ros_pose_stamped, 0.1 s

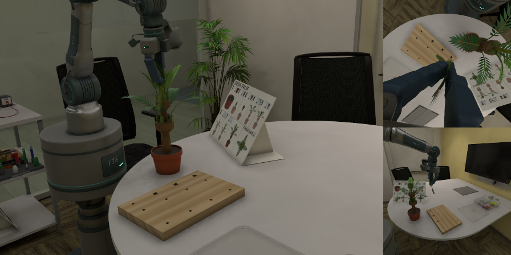R 496 -124 400, -2 8 -100, -11 99 8, 2. Base. Camera 1189 -1202 652, -45 84 -31, 89 46 -5
pose: {position: {x: 0.4955, y: -0.1244, z: 0.3995}, orientation: {x: 0.057, y: -0.998, z: -0.041, w: 0.006}}
gripper: {position: 0.0016}
base: {forward: 0.0000, left: 0.0000, turn_left: 0.000}

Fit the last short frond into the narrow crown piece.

pose: {position: {x: 0.4802, y: -0.1007, z: 0.4355}, orientation: {x: -0.108, y: -0.994, z: -0.016, w: 0.003}}
gripper: {position: 0.0000}
base: {forward: -0.0001, left: 0.0000, turn_left: 0.000}
